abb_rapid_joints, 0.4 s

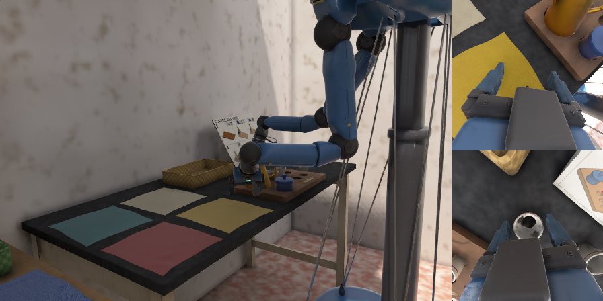R joints -1 25 65 13 -79 -48, 629 -158 840, 20 22 -95, 74 -67 0, 75. L joints 48 -13 108 42 -98 -91, 363 305 865, 45 -50 -74, -75 -67 0, 94. Torso joints 737. Base. Camera -350 1354 1255, 59 -78 -18, -80 -60 -3
T_ROB_R: MoveAbsJ [-0.9,25.1,65.2,13.0,-78.7,-48.3], vmax, fine, tool0;
T_ROB_R: g_MoveTo 75.4;
T_ROB_L: MoveAbsJ [47.6,-13.3,108.4,42.4,-97.6,-91.0], vmax, fine, tool0;
T_ROB_L: g_MoveTo 94.0;
Set_torso [737.2];
Set_base [0.0,0.0,0.0];

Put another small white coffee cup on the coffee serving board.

T_ROB_R: MoveAbsJ [-0.8,25.2,65.2,13.0,-78.8,-48.4], vmax, fine, tool0;
T_ROB_R: g_MoveTo 68.0;
Set_base [-0.1,0.0,0.0];
